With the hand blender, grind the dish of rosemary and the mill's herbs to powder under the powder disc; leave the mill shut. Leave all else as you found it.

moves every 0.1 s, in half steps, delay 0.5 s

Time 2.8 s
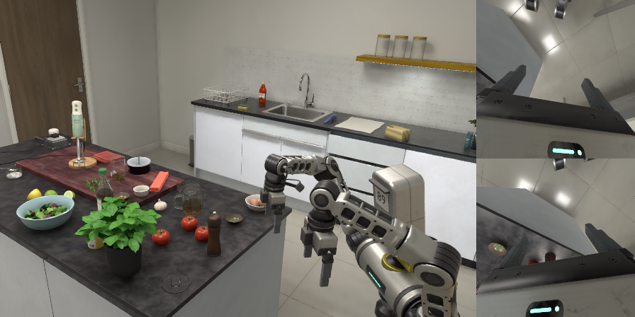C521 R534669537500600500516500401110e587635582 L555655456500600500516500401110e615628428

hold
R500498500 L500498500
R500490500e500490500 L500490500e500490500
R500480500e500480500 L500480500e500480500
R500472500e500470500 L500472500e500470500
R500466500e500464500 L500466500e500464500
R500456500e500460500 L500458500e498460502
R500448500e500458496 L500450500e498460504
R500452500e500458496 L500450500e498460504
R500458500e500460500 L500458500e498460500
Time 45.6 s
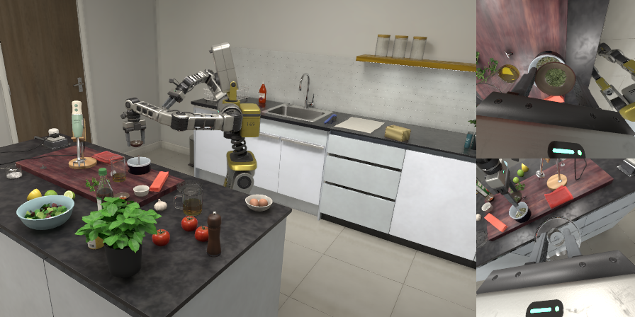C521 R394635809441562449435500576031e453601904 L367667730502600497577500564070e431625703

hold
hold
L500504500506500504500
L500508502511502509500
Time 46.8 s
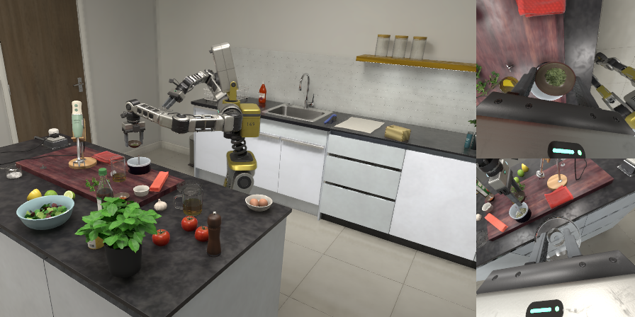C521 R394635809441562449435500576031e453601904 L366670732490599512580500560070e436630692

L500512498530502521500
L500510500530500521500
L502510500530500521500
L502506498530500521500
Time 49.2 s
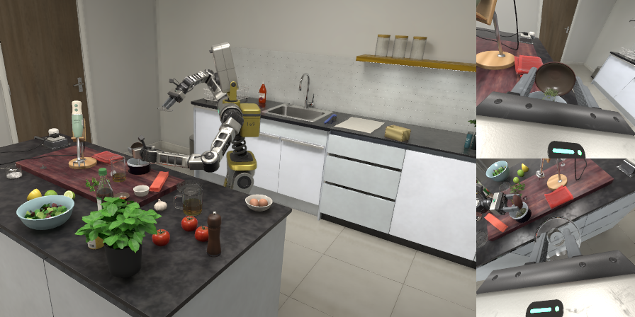C521 R394635809441562449435500576031e453601904 L369671729443506582582500557070e472669675

hold
hold
hold
L500492502492500495500
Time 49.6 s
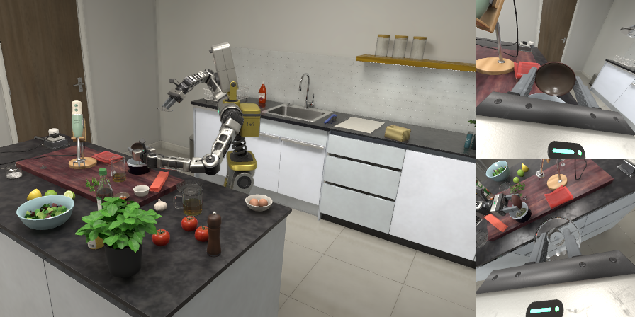C521 R394635809441562449435500576031e453601904 L370671728443499582582500557070e473671676

L498484506483500489500
L497474508473500482500
L502470504468500475500
L515474487464498473500
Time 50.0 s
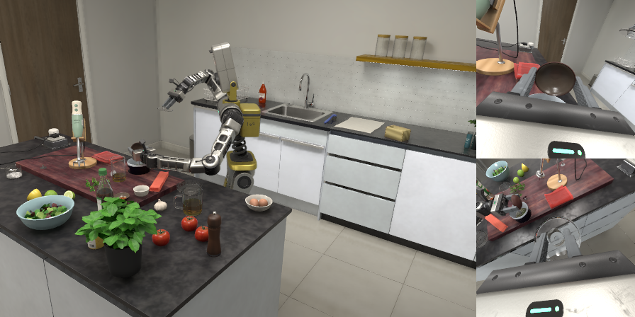C521 R394635809441562449435500576031e453601904 L370671728443498582582500557070e473672676

L535482469462494473500
L556494446464492473500
L574506432468490473500
L585512423470490474500
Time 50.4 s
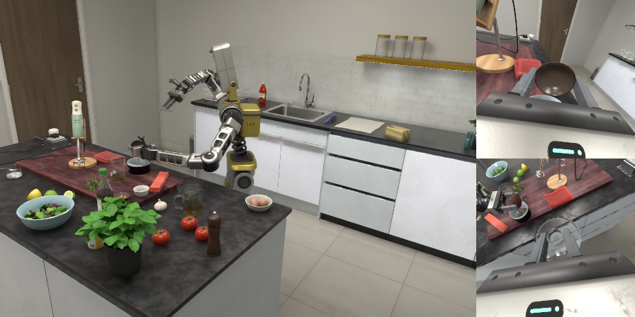C521 R394635809441562449435500576031e453601904 L369667729444516581583500556070e470659671

L589512419470490474500
L591512419470488474500
L591514421472488474500
L592514423476488476500
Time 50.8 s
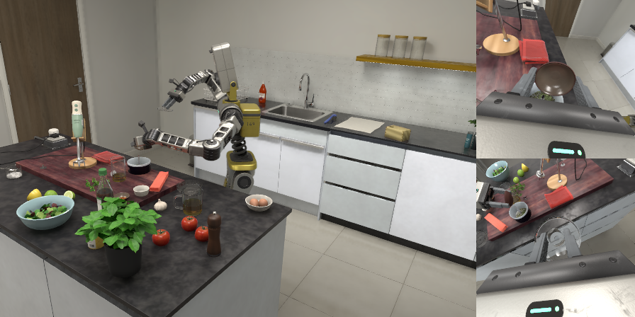C521 R394635809441562449435500576031e453601904 L376664723447545571580500560070e475647665

L596516426480488476500
L598518430482486476500
L600520434486484479500e581462517
L599520436488482479500
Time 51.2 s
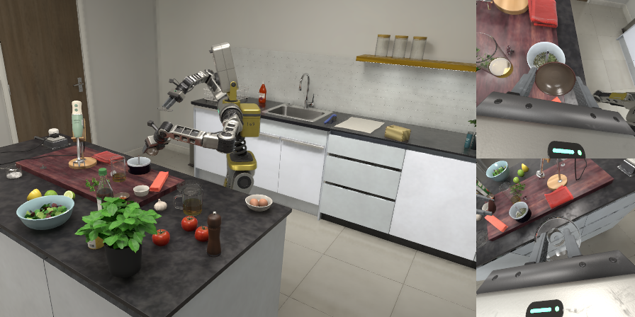C521 R394635809441562449435500576031e453601904 L396666705452570553574499567070e492637660

L599520438487482481500
L601520438487484481500
L601520436490484479500
L599518436490482479500
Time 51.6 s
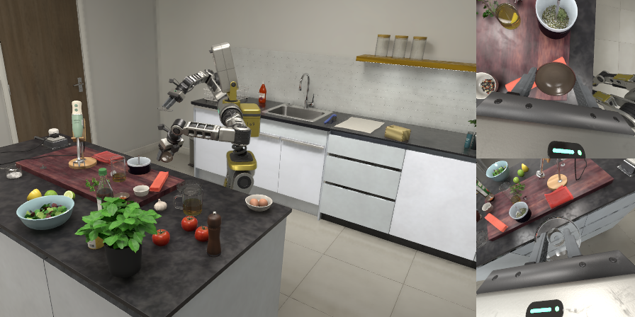C521 R394635809441562449435500576031e453601904 L417670688462585535566499575070e509627661

L599518436487482481500e551472536
L601520436485482481500e545476536
L600520434487482481500
L592518429489482481500
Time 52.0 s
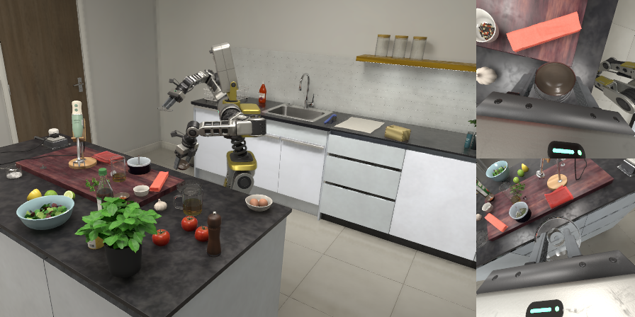C521 R394635809441562449435500576031e453601904 L439675674471593522555498583070e527618667

L583520422491482483500
L573522416495480488500
L564522407497480492500
L554524402497480492500e484518481
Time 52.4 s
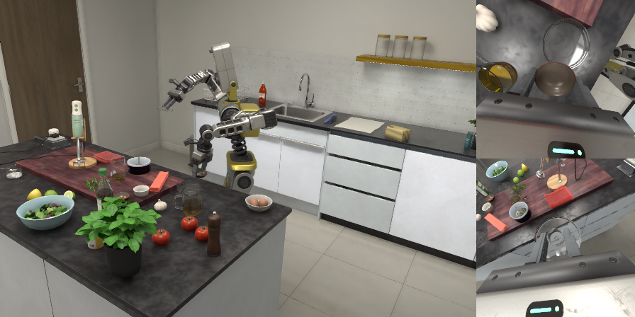C521 R394635809441562449435500576031e453601904 L461679660483598510543498590070e538612676

L550524400497480492500
L548524398496480494500
L548526400498480494500
L543532409498482494500
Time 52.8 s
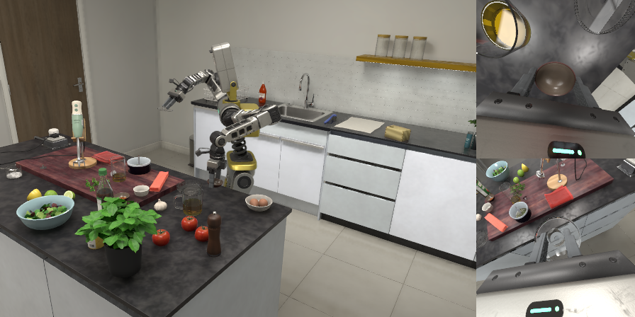C521 R394635809441562449435500576031e453601904 L480684642494600503529499596070e541608679

L534538423498486496500
L522542446498490498500
L513546467498494498500
L503544484
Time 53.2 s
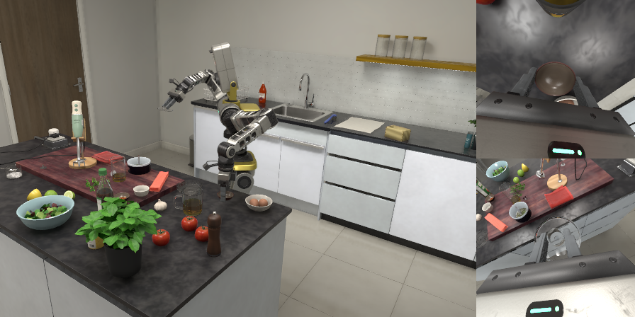C521 R394635809441562449435500576031e453601904 L492689620499600501514499599070e536613674

L498536496
L498524500
L500514500498500500520
hold
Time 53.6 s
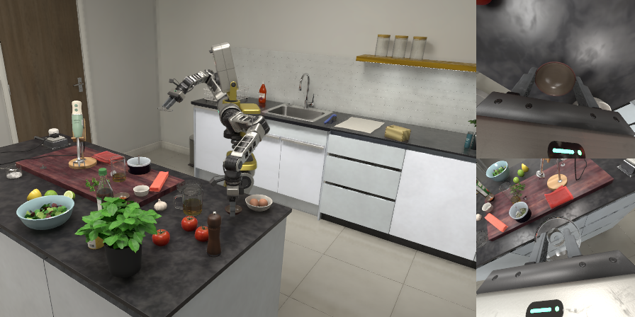C521 R394635808441562449435500576031e453601904 L501697604502600501502499600070e526620667

L500500500500500500500
hold
hold
hold
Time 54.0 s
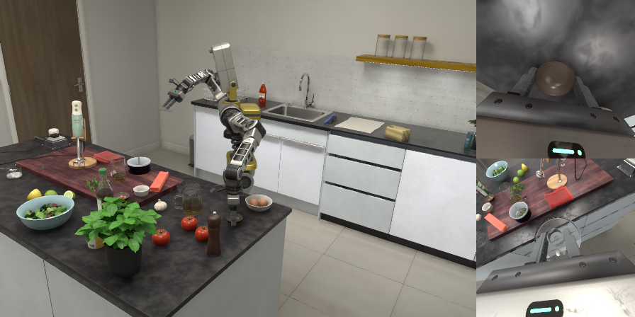C521 R394635809441562449435500576031e453601904 L501705601503600500501500600070e523624665

L498480504
L495460508500500502495e521486510
L488446525500502502500e537478519
L476440546502506504489e542466525
L466442570502508506500e548458532
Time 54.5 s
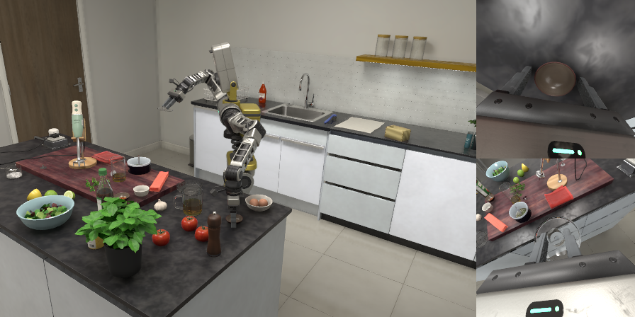C521 R394635809441562449435500576031e453601904 L501706601503600500501500600090e523624665

L455450589501510508490
L448456600501510510500
L445460604503510510490
L445462606503512510500
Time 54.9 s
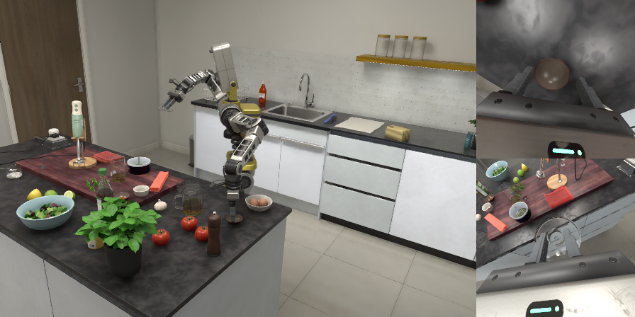C521 R394635808441562449435500576031e453601904 L500698604502600500502500600085e527621667

L441464604503512510494e528486528
L436466601503510512500e519496518
L426470596505508512500
L417472590505506512500
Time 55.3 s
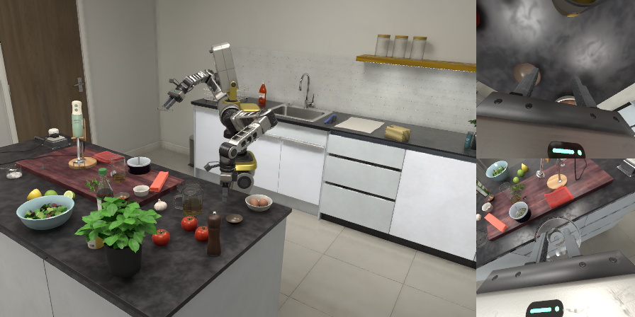C521 R394635809441562449435500576031e453601904 L491686622497600500509501600065e538612675

L409476585505506512500
L407478583505506514500
L405478583505506514496
L403476582505506514500
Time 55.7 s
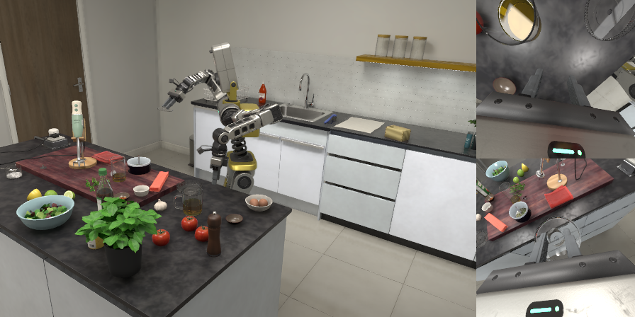C521 R394635809441562449435500576031e453601904 L478678645489599501518501598049e544607681

L405478581505504514500e439530455
L405478581505504514500e428542452
L405476581505506512500
L405476581505506512500
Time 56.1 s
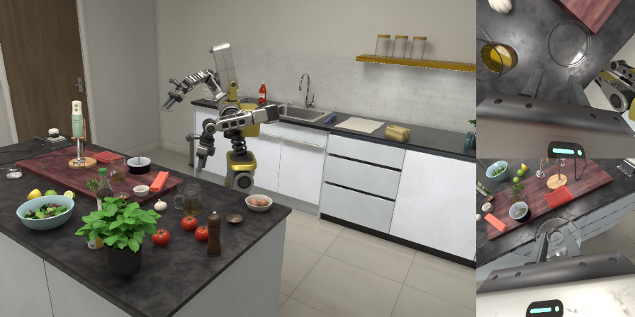C521 R394635809441562449435500576031e453601904 L456672667479598505523500597049e537608676

L405478581505504514497
L407478581505504514500
L409478579503504512500e352606500
L414478575503504512500e362578521
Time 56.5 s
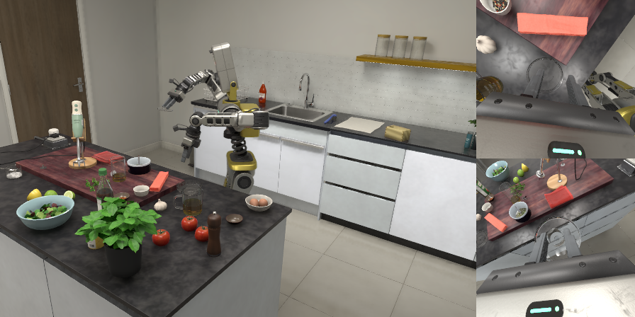C521 R394635809441562449435500576031e453601904 L438667683470595508526500597045e526614668

L418480574503506512500
L437486557503504510500
L457488539502502506500
L478494520502502504500
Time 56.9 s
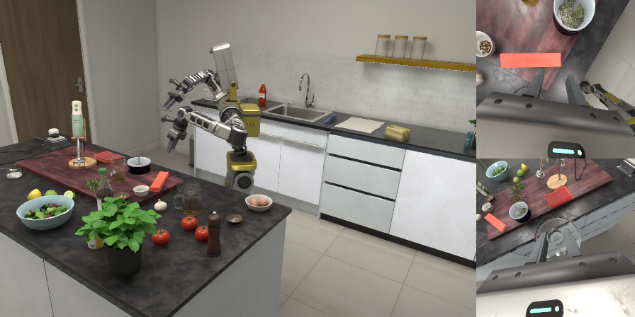C521 R394635809441562449435500576031e453601904 L417662700461591513530499595042e498633660

L491498509
hold
hold
hold
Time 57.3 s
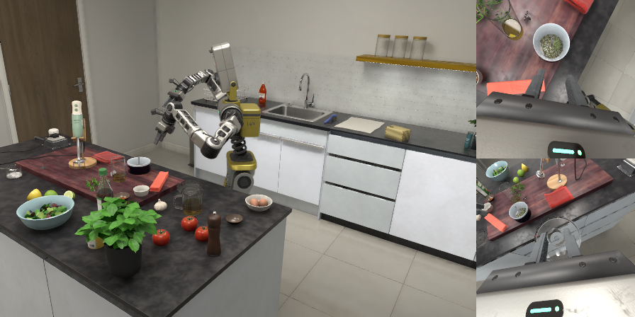C521 R394635809441562449435500576031e453601904 L399657716454587516533500595042e469647667

B500500495
B500500485
L500500500 B501500473
R500500502 L500500502 B502500462
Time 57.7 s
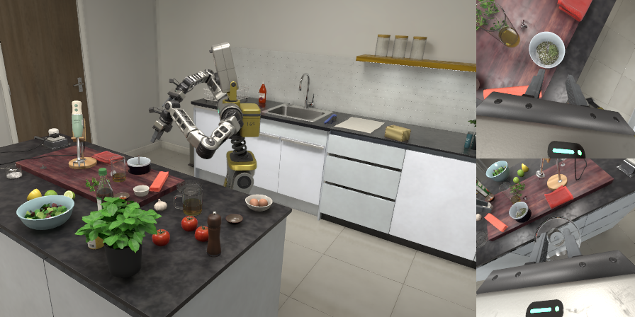C521 R394635809441562449435500576031e453601904 L397657718453587517533500594042e468647668

R500500502 L498500502 B502500453
B502500445
R502500502 L500500502 B503500437
B503500431
B503500427
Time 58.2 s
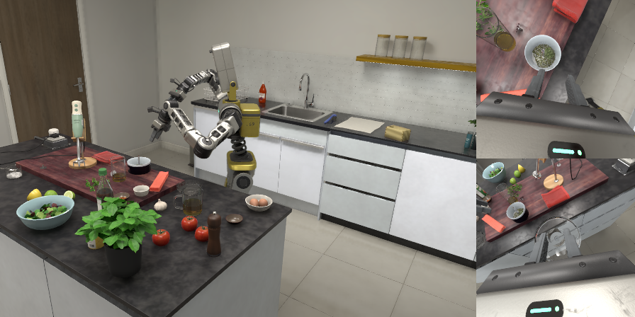C521 R395635813438562452439500579031e457601906 L394657723454587519537500593042e463647669

B504500424
B504499423
B503499424
B503500427
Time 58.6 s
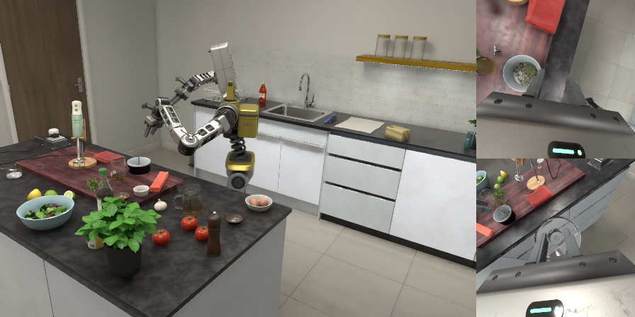C521 R399635831431562463453500588031e476601912 L383657743458587527552500585042e442647678

B503500432
B503500438
B503500445
B502500453
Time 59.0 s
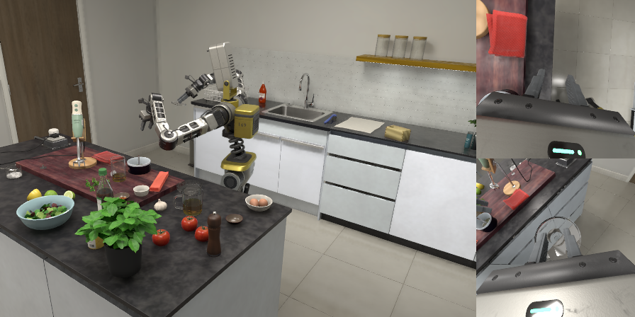C521 R410635855424562480474500597031e504602916 L373657772465587536571499571042e415647696

B501500463
L500500498 B501500474
R498500498 B501500486
R496500498 L498500498 B503500496
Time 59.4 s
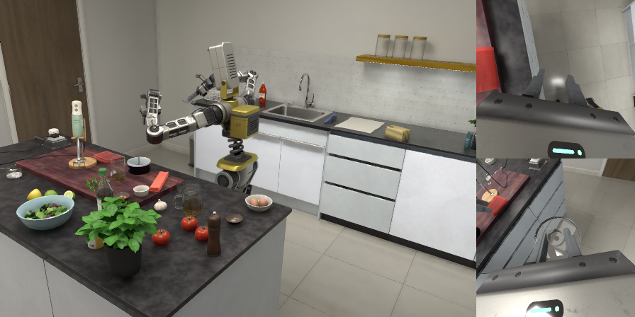C521 R426635875422562498497500600031e534602912 L371657804474587543585500552042e393647721

B510500500
B522500501
L498502502 B535500500
B546500500
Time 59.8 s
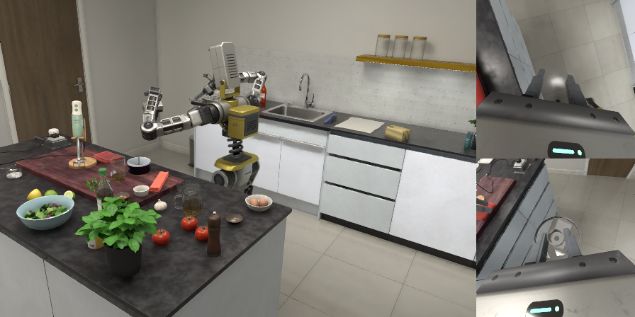C521 R434635882422562506507500600031e543602909 L372657816478587545590500544042e387647730

B554500500
B559500501
B561500501
B560500501
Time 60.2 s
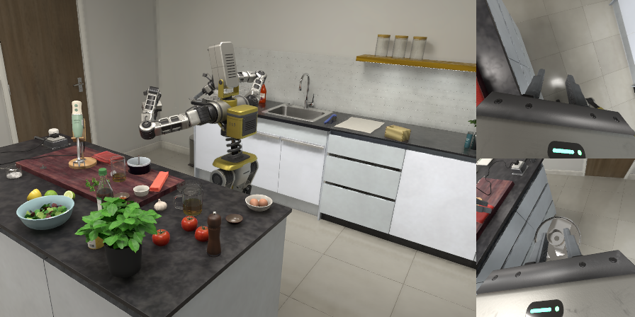C521 R431635885422562506508500600031e539601912 L369656819478586546590500543042e383647734

B557500500
B551500500
B542500500
B531500501
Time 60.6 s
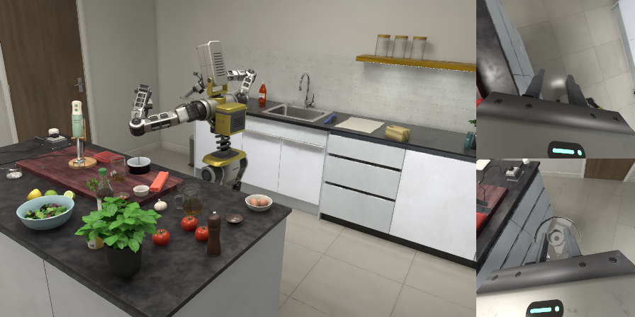C521 R413635900422562506508500600031e521601926 L351657834479586545590500543042e365647748

B519500501
B507500501
B502500508
B503500521
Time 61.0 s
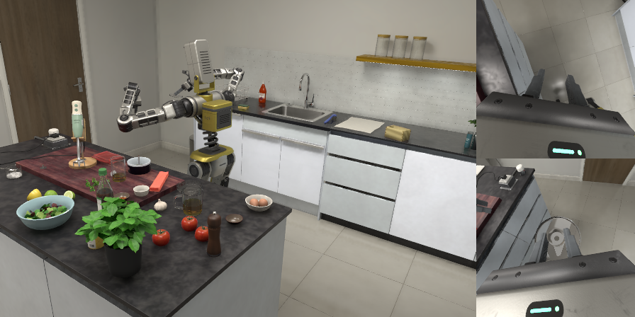C521 R390635917422563506508500600031e498601945 L328657851479587545590499543042e342647766

R498500500 B507500535
L496502500 B511501547
B513501558
R498500498 B514501566
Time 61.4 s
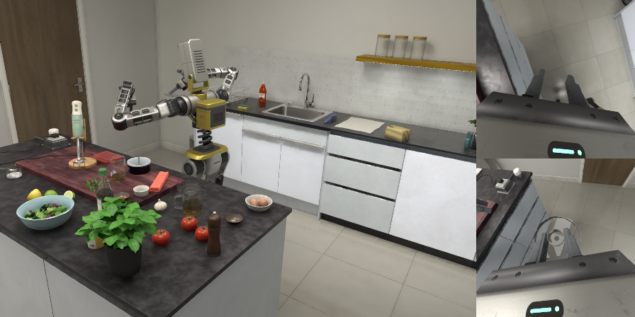C521 R384635922422563506507500600031e493601948 L323657856479587545590499544042e338647769

L500500498 B515501570
B516501572
B516501571
B515500568
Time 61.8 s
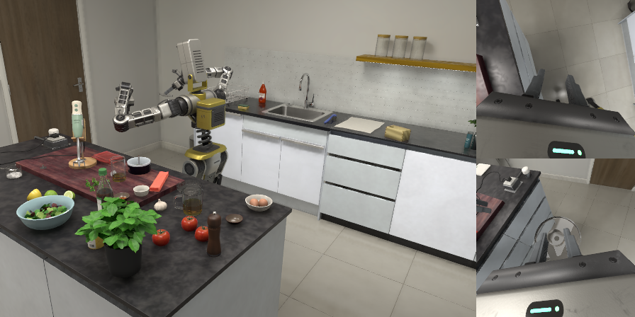C521 R374635916422562498498500600031e479601953 L319657844474587543585500552042e343647760

B513500561
B511501552
B508501541
B506500528
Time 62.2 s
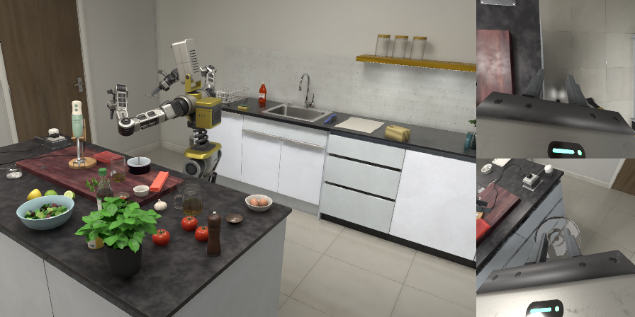C521 R352635901424562482476500597031e447601960 L314656819466587536572500569042e355647742

L500500502 B503500514
R502500504 L500500504 B501500505
B500500506
B500500514
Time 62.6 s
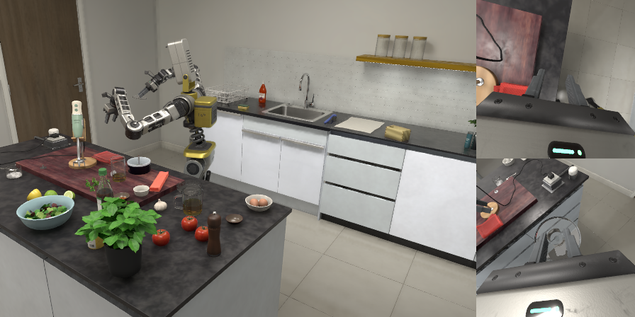C521 R336635884429562467458500591031e418601960 L314657797459587529558500582042e369647729

B500500522
B500500529
B501500536
B501500543
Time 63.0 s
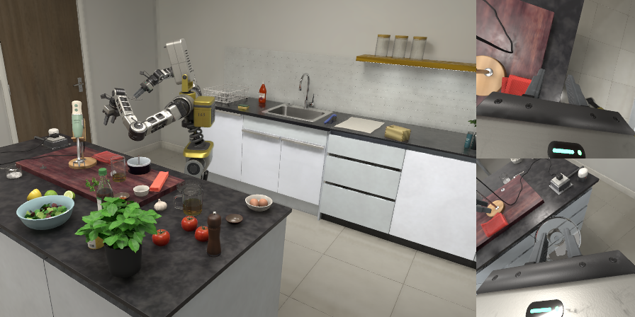C521 R332635879431562463453500588031e409601959 L314657790458587527553499585042e373647725

L500500498 B501500549
R500500498 B501500554
B501500559
B501500564
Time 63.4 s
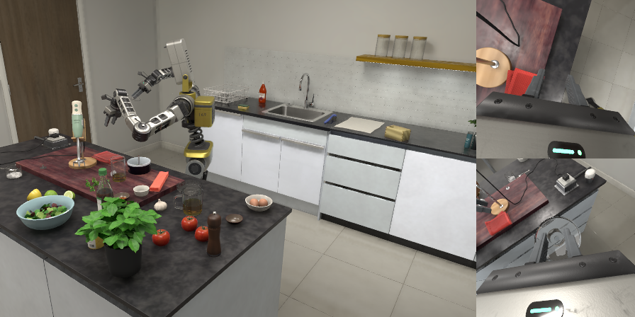C521 R329635872433562459448500585031e402601958 L318657783456587524548500588042e380647722

B501500569
B501500573
L502500498 B501500575
R500498498 B502500578
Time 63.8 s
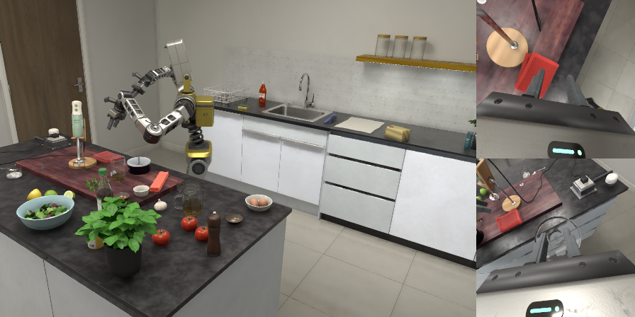C521 R325635856440562450436500577031e384601951 L327657766453587517534500594042e398647715

B502500580
R500500500 B501500581
B501500582
B501500582
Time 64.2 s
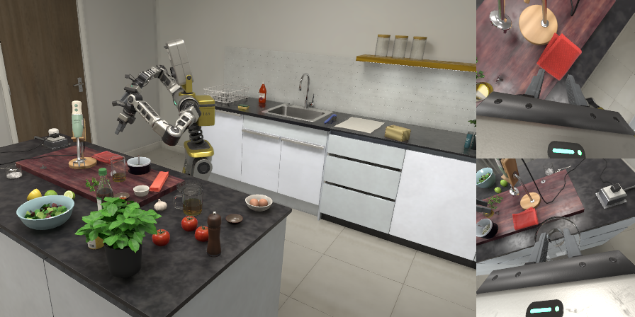C521 R323635833452562438421500562031e361601938 L344657745450587507514500599042e424647710

B502500581
B502500580
B501501578
B501501575
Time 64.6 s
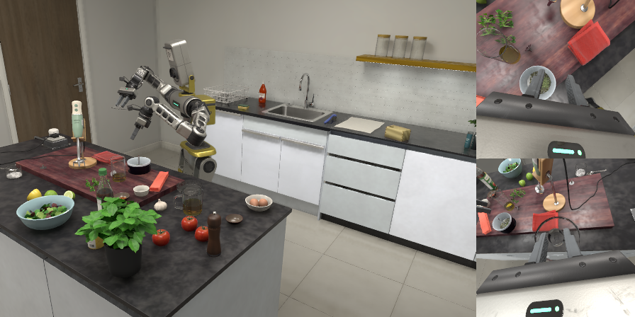C521 R327635805469563429409500540031e338601916 L369657725450587495489499599042e456647711

B501500572
B501500568
B501500564
B501500559
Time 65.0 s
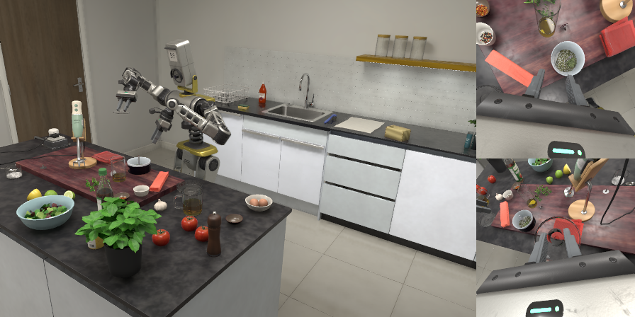C521 R338635779487563423401500516031e321601890 L399657712453587483465500593042e486647720

L498500500 B501500554
B501500548
B501500542
B501500535
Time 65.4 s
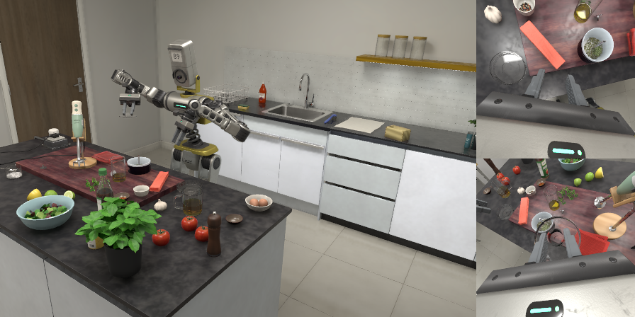C521 R353635759505562422400500494031e312601863 L428657707458587473445500583042e511647734

R498500502 B500500529
B500500522
L498500500 B500500514
B500500507
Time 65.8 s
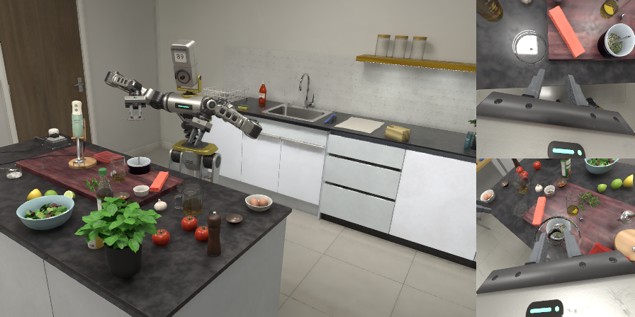C521 R368635746518562424403500477031e309601841 L449657708463587466431499573042e527647748

hold
hold
hold
hold
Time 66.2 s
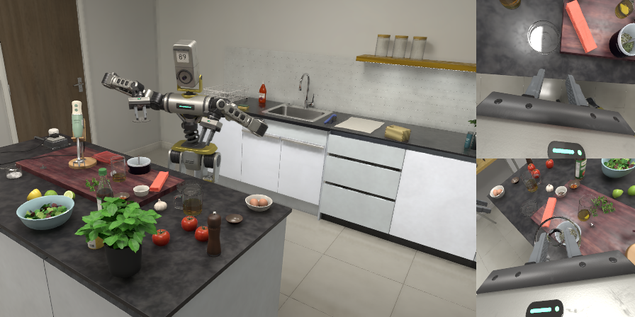C521 R376635741525562426405500468031e309601830 L461657709467587463425500566042e534647757

R499512490502504500500
R498524478504506500500
R497540464506510502500
R494552453508514503500
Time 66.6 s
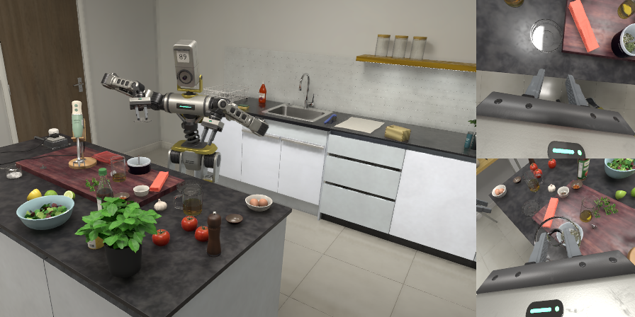C521 R377635740526562426406500467031e309601828 L462657710467587462424500565042e535647758

R492560445510518503500
R493566441510518503500e532490430
R495568443510518503500e532496432
R494566451508516501500e527508438
R495560463506512500500
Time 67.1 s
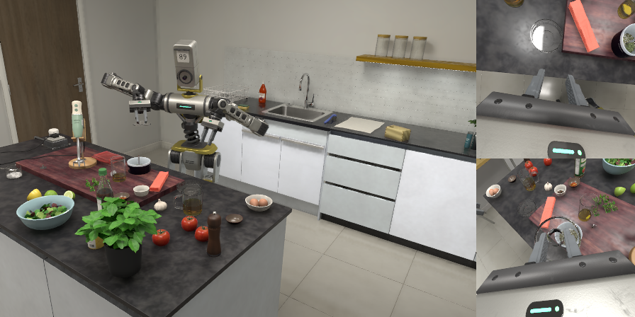C521 R377640735522565427404500471031e311600823 L462657710467587462424500565042e535647758

R496556476504508500500
R499550488
R500540496
R500530500
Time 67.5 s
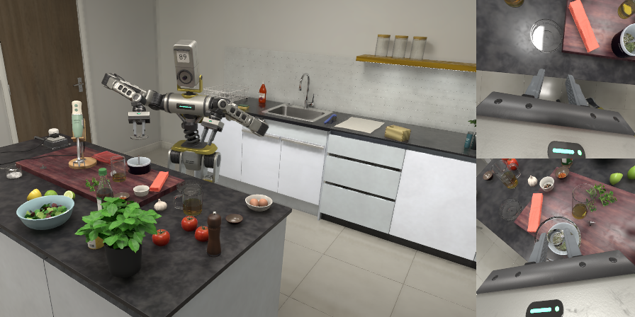C521 R375654723511571430401500484031e317598808 L462657710467587462424500565042e535647758

R500520502
R500510500
Re506494496
hold
